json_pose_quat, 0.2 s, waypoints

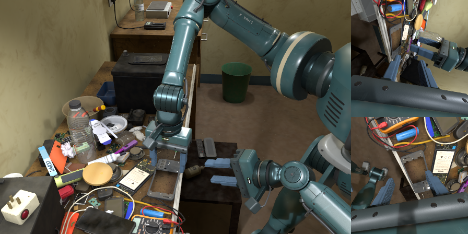R 424 -324 118, 3 -4 -100, 56 -83 4, 70. L 365 -211 137, 32 -87 -38, 13 -35 93, 40. Camera 792 183 704, -51 -65 -57, -78 63 -2
{"right": {"position": [0.424, -0.324, 0.118], "rotation": [0.021, 0.956, 0.292, 0.008], "gripper": 0.070}, "left": {"position": [0.365, -0.211, 0.137], "rotation": [0.550, 0.816, 0.146, 0.099], "gripper": 0.040}}

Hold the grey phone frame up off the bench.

{"right": {"position": [0.418, -0.340, 0.093], "rotation": [0.019, 0.948, 0.317, 0.018], "gripper": 0.094}, "left": {"position": [0.364, -0.212, 0.138]}}
